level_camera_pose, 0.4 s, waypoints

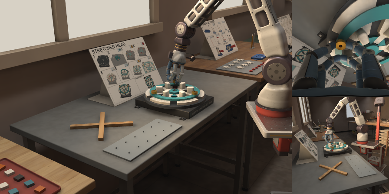R 125 487 1607, -25 97 -7, 28 0 -96, 20, tips 19 -17 146, 18 19 146, -18 5 141, -18 -5 141. Base. Camera 584, -1 34 94, 100 2 0
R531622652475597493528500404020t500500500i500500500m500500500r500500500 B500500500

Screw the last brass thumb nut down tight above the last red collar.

R532622654477597509463500407005t500526487i500462479m500479487r500521486
